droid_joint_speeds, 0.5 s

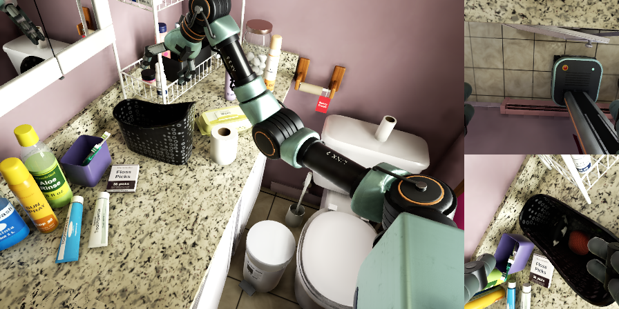R joints 72 31 67 -156 107 -48, 685 -486 315, 57 -3 -82, -68 -58 -45, 88, tips 0 -53 145, 12 52 147, -12 52 147. L joints 20 146 126 -32 79 -71, 314 325 335, 0 0 -100, 0 -100 0, 126, tips 0 75 145, 12 -74 147, -12 -74 147. Torso joints 664. Camera 282 161 757, 20 -68 -71, -94 -35 7

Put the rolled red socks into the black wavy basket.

[-0.01, 0.03, 0.19, 0.00, 0.07, -0.04, 0.30, 0.000, 0.000, 0.000, 0.000, 0.000, 0.000, 0.000, 0.000, 0.000, 0.00, 0.00, 0.00, 0.00, 0.00, 0.00, 0.00, 0.000, 0.000, 0.000, 0.000, 0.000, 0.000, 0.000, 0.000, 0.000, 0.000]
